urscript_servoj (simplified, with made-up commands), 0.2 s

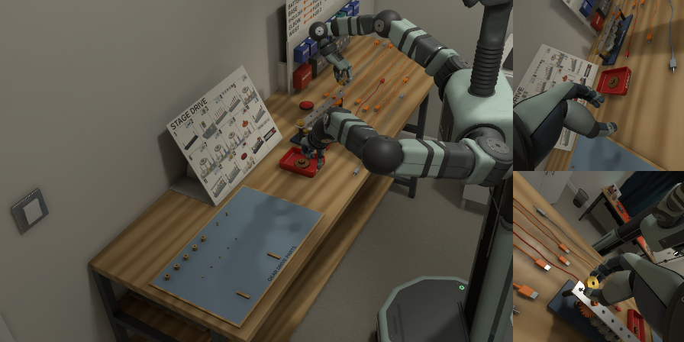R joints 120 46 -12 47 -53 -108 -131, 400 -516 134, 0 0 -100, -81 58 1, 18, tips 14 23 104, 20 54 106, 6 54 105, -8 36 47. L joints 110 24 73 100 42 -6 -71, 497 -24 139, 0 0 -100, -45 89 0, 40, tips 13 -13 105, 20 -65 105, 6 -66 106, -9 -34 55. Torso joints 744. Base. Camera 479 1378 1203, 11 -78 -62, -99 -9 -7
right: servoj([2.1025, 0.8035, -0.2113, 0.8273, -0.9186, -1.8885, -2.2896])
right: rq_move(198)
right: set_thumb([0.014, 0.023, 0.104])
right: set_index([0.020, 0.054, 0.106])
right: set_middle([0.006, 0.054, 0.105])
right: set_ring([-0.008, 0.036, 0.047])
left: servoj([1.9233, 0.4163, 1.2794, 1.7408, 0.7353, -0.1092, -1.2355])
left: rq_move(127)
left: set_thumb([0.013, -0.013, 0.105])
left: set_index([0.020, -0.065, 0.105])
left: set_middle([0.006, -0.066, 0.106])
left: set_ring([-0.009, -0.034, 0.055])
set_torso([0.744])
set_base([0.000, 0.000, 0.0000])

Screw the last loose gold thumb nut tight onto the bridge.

right: servoj([2.0670, 0.7176, -0.3306, 0.8427, -0.9953, -1.8208, -2.4379])
right: rq_move(245)
right: set_thumb([0.016, 0.038, 0.100])
right: set_index([0.019, 0.046, 0.103])
right: set_middle([0.005, 0.047, 0.102])
left: servoj([1.9242, 0.4133, 1.2802, 1.7408, 0.7365, -0.1086, -1.2328])
left: set_thumb([0.013, -0.012, 0.105])
left: set_index([0.020, -0.066, 0.105])
set_base([0.000, 0.000, 0.0002])
